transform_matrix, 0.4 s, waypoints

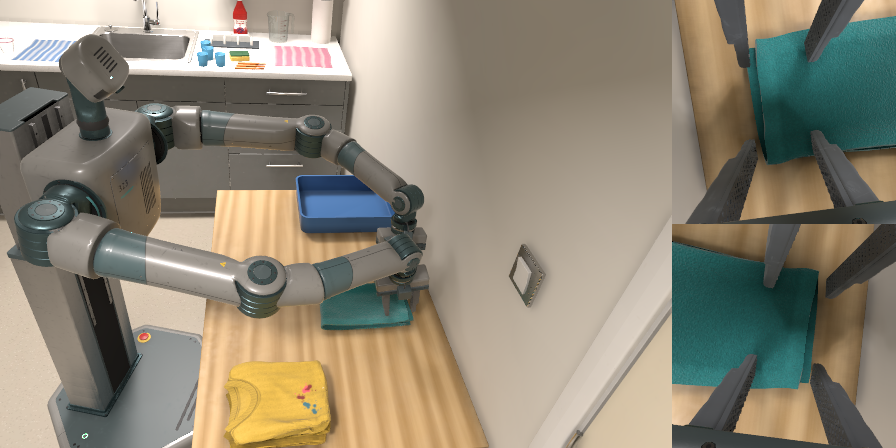R 811 30 831, 11 27 -96, 95 25 18, 60. L 792 131 829, 4 -16 -99, -96 -28 0, 60. Base. Camera 704 -914 1798, -7 79 -61, 98 16 8
right matrix: -0.293 0.949 0.115 0.811 0.930 0.254 0.267 0.030 0.224 0.185 -0.957 0.831; gripper: 0.060
left matrix: 0.278 -0.960 0.042 0.792 -0.947 -0.281 -0.155 0.131 0.161 0.003 -0.987 0.829; gripper: 0.060
base: 0.000 0.000 0.000

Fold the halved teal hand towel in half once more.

right matrix: -0.299 0.943 0.147 0.803 0.927 0.251 0.278 0.021 0.225 0.219 -0.949 0.896
left matrix: 0.267 -0.958 0.105 0.788 -0.951 -0.279 -0.130 0.134 0.154 -0.065 -0.986 0.895
